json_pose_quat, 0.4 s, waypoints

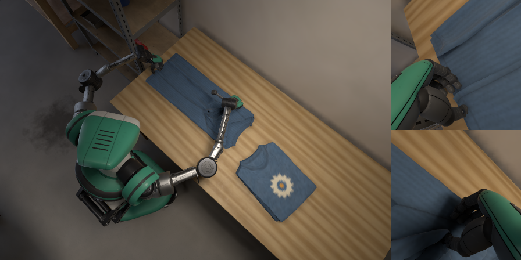R 743 -217 832, -14 -1 -99, 99 6 -14, 29, tips 15 25 124, 21 69 126, 4 69 125, -12 70 121, -28 72 109. L 629 276 826, -24 -1 -97, -97 -1 24, 30, tips 15 -24 125, 21 -69 125, 4 -70 126, -13 -70 122, -28 -72 109. Base. Camera 207 -436 2077, 23 21 -95, 68 -73 0
{"right": {"position": [0.743, -0.217, 0.832], "rotation": [0.049, -0.682, -0.727, 0.053], "gripper": 0.029, "thumb": [0.015, 0.025, 0.124], "index": [0.021, 0.069, 0.126], "middle": [0.004, 0.069, 0.125], "ring": [-0.012, 0.070, 0.121], "little": [-0.028, 0.072, 0.109]}, "left": {"position": [0.629, 0.276, 0.826], "rotation": [0.089, 0.707, -0.696, -0.084], "gripper": 0.030, "thumb": [0.015, -0.024, 0.125], "index": [0.021, -0.069, 0.125], "middle": [0.004, -0.070, 0.126], "ring": [-0.013, -0.070, 0.122], "little": [-0.028, -0.072, 0.109]}, "base": [0.000, 0.000, 0.000]}

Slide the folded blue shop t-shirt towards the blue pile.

{"right": {"position": [0.758, -0.217, 0.835], "rotation": [0.040, -0.683, -0.728, 0.041]}, "left": {"position": [0.644, 0.276, 0.832], "rotation": [0.080, 0.708, -0.697, -0.075], "middle": [0.004, -0.070, 0.125]}}
